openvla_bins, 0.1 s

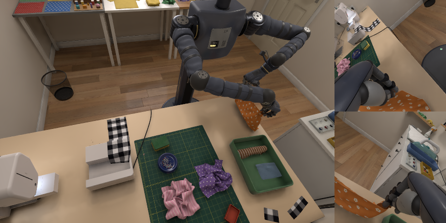R 548 -2 943, -1 51 86, 97 -20 14, 0, tips 8 53 122, 21 41 122, 11 59 130, -12 43 120, -28 49 109. L 497 -165 1054, -2 57 82, 97 -18 16, 0, tips 12 -45 124, 23 -48 125, 4 -52 127, -12 -47 122, -27 -49 109. Base. Camera 1677, 8 -58 -81

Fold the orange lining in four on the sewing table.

123 132 132 127 129 127 0 128 128 128 128 128 128 128 128 128 128 128 128 128 128 128 122 132 131 127 129 127 0 128 128 128 128 128 128 128 128 128 128 128 128 128 128 128 128 128 128
